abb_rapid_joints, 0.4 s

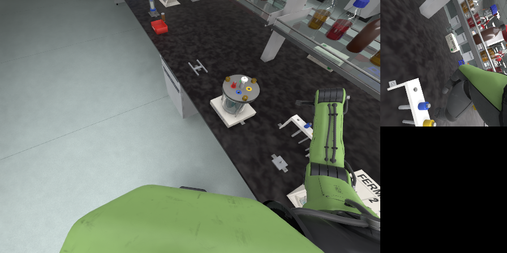R joints 28 35 74 -74 9, 563 -535 1026, -19 -39 -90, 90 -44 0, 22, tips 15 21 124, 15 72 125, 6 44 74, -10 40 66. Torso joints 851. Base. Camera 115 8 1589, 48 6 -87, 13 -99 0
MoveAbsJ [27.8,35.0,74.2,-73.6,8.7], vmax, fine, tool0;
g_MoveTo 21.8;
Set_thumb [14.6,21.2,124.3];
Set_index [15.2,72.3,125.1];
Set_middle [6.1,43.8,74.3];
Set_ring [-10.0,40.0,66.2];
Set_torso [851.4];
Set_base [0.0,0.0,0.0];

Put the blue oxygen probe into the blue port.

MoveAbsJ [27.0,36.3,73.4,-73.0,10.2], vmax, fine, tool0;
g_MoveTo 21.9;
Set_thumb [14.8,21.0,124.3];
Set_index [14.9,72.2,124.9];
Set_middle [5.7,43.0,73.7];
Set_ring [-10.0,39.8,65.7];
